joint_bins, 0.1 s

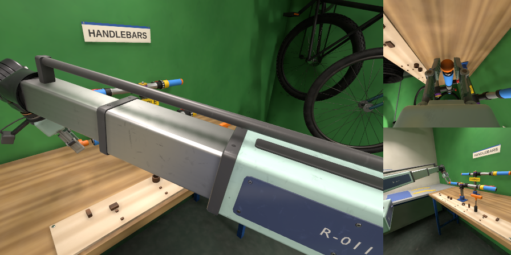R joints -24 98 168 168 -27 -99 112, 808 217 947, 16 -43 -89, 98 -1 18, 30. Torso joints 553. Base. Camera 212 314 1242, 65 -63 -42, -68 -73 3

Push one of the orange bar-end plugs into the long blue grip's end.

129 128 127 127 128 128 127 47 128 128 128 128
